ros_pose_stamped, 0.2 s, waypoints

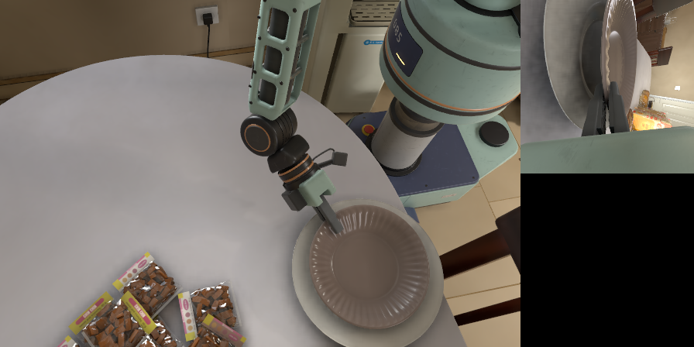R 412 408 52, -43 76 -48, -24 42 87, 4. Camera 612 599 785, -10 -41 -90, -98 19 2
pose: {position: {x: 0.4123, y: 0.4083, z: 0.0516}, orientation: {x: 0.222, y: -0.832, z: -0.491, w: 0.130}}
gripper: {position: 0.0042}

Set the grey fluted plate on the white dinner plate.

pose: {position: {x: 0.4087, y: 0.4120, z: 0.0403}, orientation: {x: 0.223, y: -0.837, z: -0.483, w: 0.128}}
gripper: {position: 0.0004}
